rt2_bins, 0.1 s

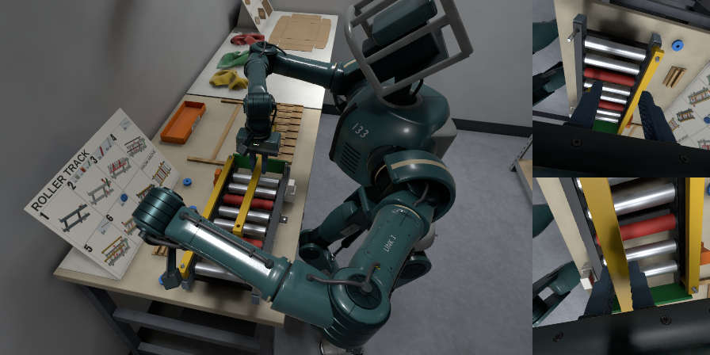R 356 -17 193, 1 -2 -100, 98 -22 1, 19. L 477 292 262, -8 -34 -94, 98 -22 -1, 45. Base. Camera 338 681 843, 0 -71 -70, -100 0 0

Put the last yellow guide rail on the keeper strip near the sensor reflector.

0 121 147 127 128 128 128 233 128 128 128 128 128 128 151 128 128 128
